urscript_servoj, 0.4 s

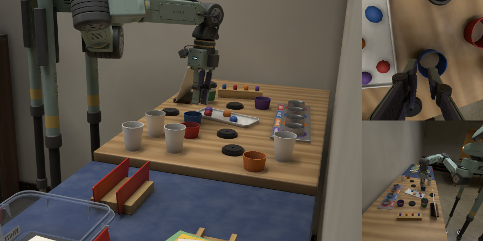R joints 75 110 -80 131 110 -91 76, 562 -65 78, -4 -11 -99, -34 -93 12, 16. Torso joints 598. Base. Camera 917 -1405 445, -28 91 -30, 95 30 3
servoj([1.3146, 1.9162, -1.3976, 2.2813, 1.9166, -1.5932, 1.3279])
rq_move(220)
set_torso([0.598])
set_base([0.000, 0.000, 0.0000])

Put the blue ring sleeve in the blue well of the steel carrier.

servoj([1.3010, 1.8991, -1.4648, 2.3057, 1.8609, -1.5489, 1.3505])
set_torso([0.599])
